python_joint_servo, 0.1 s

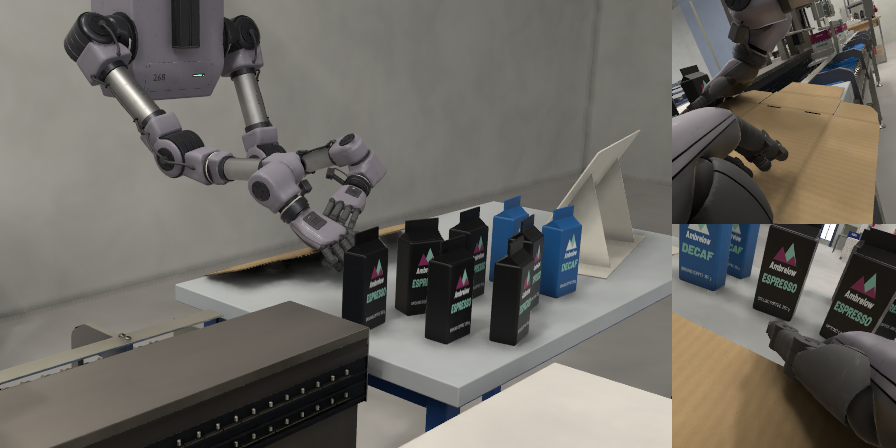R joints 40 -11 56 9 -52 4, 713 -94 824, 8 35 -93, 99 4 10, 0, tips 64 96 80, 23 62 93, 5 63 97, -12 59 92, -30 54 79. L joints 17 -1 93 56 -86 -43, 511 77 822, -9 -46 -88, -54 77 -34, 96, tips 15 12 123, 26 -104 125, 5 -107 125, -16 -107 122, -40 -102 103. Torso joints 426. Base. Camera 1880 -1417 1354, -65 72 -24, 74 67 3
right.servo_j([0.691, -0.189, 0.972, 0.151, -0.904, 0.076])
right.gripper.move(0.000)
right.move_thumb(0.064, 0.096, 0.080)
right.move_index(0.023, 0.062, 0.093)
right.move_middle(0.005, 0.063, 0.097)
right.move_ring(-0.012, 0.059, 0.092)
right.move_little(-0.030, 0.054, 0.079)
left.servo_j([0.291, -0.012, 1.622, 0.971, -1.506, -0.756])
left.gripper.move(0.096)
left.move_thumb(0.015, 0.012, 0.123)
left.move_index(0.026, -0.104, 0.125)
left.move_middle(0.005, -0.107, 0.125)
left.move_ring(-0.016, -0.107, 0.122)
left.move_little(-0.040, -0.102, 0.103)
torso.move(0.426)
base.move(0.000, 0.000, 0.000)

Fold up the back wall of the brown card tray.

right.servo_j([0.675, -0.196, 1.012, 0.132, -0.997, 0.107])
right.move_ring(-0.013, 0.058, 0.092)
right.move_little(-0.030, 0.053, 0.079)
left.servo_j([0.318, -0.012, 1.595, 0.961, -1.535, -0.786])
left.move_thumb(0.014, 0.012, 0.123)
left.move_index(0.026, -0.106, 0.125)
left.move_middle(0.005, -0.107, 0.126)
left.move_little(-0.040, -0.101, 0.103)
